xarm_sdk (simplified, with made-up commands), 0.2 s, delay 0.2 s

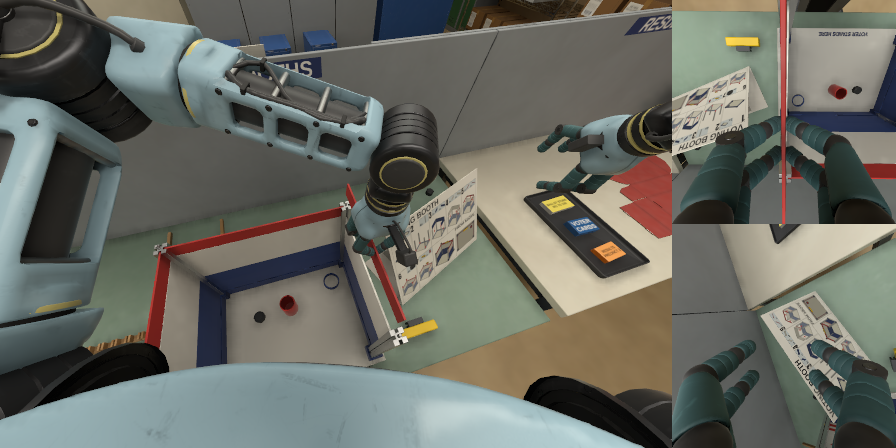R 487 -398 478, 52 -7 -85, -85 0 -52, 56, tips 19 -37 131, 19 36 131, -19 36 131, -19 -36 131. L 336 -49 407, 7 2 -100, -34 94 0, 0, tips 19 6 130, 19 -7 131, -19 -6 131, -19 7 130. Base. Camera 124 2 778, 55 4 -83, 7 -100 0
right.set_servo_cartesian([487.5, -397.8, 478.1, -148.3, -3.5, -92.2])
right.set_gripper_position(430)
right.move_thumb(19.1, -36.6, 130.9)
right.move_index(18.6, 36.1, 130.8)
right.move_middle(-18.6, 36.2, 131.2)
right.move_ring(-18.6, -36.2, 130.9)
left.set_servo_cartesian([336.2, -48.9, 406.6, -180.0, 4.2, -159.8])
left.set_gripper_position(0)
left.move_thumb(18.7, 6.3, 130.1)
left.move_index(18.6, -6.8, 130.8)
left.move_middle(-18.6, -6.5, 130.6)
left.move_ring(-18.6, 6.7, 129.9)
base.move(0.0, 0.0, 0.0)

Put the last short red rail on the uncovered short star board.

right.set_servo_cartesian([487.2, -397.8, 478.2, -148.2, -3.5, -92.2])
right.set_gripper_position(433)
right.move_thumb(19.1, -37.1, 130.9)
right.move_index(18.6, 36.5, 130.7)
right.move_middle(-18.6, 36.6, 131.2)
right.move_ring(-18.6, -37.0, 130.9)
left.set_servo_cartesian([334.1, -49.3, 393.4, -177.7, 6.5, -159.6])
left.move_thumb(18.7, -17.8, 115.1)
left.move_index(18.6, 31.8, 99.4)
left.move_middle(-18.6, 31.0, 99.3)
left.move_ring(-18.6, -29.3, 101.0)
base.move(-0.2, -0.1, 0.0)
